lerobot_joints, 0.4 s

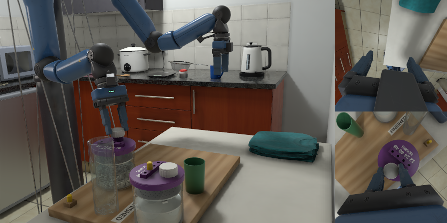R joints 15 -5 111 -6 -86 -162, 455 -342 179, 30 -19 -93, -56 -83 -1, 40. L joints 2 30 85 0 -115 -2, 594 230 281, 0 0 -100, 0 -100 0, 94. Torso joints 833. Base. Camera 997 -1082 456, -44 87 -25, 90 44 -4
{"right_j1.pos": 15.2, "right_j2.pos": -4.9, "right_j3.pos": 111.3, "right_j4.pos": -6.1, "right_j5.pos": -86.3, "right_j6.pos": -162.0, "right_grip.pos": 42, "left_j1.pos": 1.5, "left_j2.pos": 29.9, "left_j3.pos": 85.3, "left_j4.pos": 0.0, "left_j5.pos": -115.1, "left_j6.pos": -1.5, "left_grip.pos": 100, "t1.pos": 833.1, "forward.pos": 0.0, "left.pos": 0.0, "turn_left.pos": 0.0}

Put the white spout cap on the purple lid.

{"right_j1.pos": 15.2, "right_j2.pos": -5.0, "right_j3.pos": 110.7, "right_j4.pos": -6.3, "right_j5.pos": -86.6, "right_j6.pos": -162.1, "right_grip.pos": 1, "left_j1.pos": 1.5, "left_j2.pos": 29.9, "left_j3.pos": 85.5, "left_j4.pos": 0.0, "left_j5.pos": -115.3, "left_j6.pos": -1.5, "left_grip.pos": 100, "t1.pos": 832.3, "forward.pos": 0.1, "left.pos": 0.1, "turn_left.pos": 0.0}
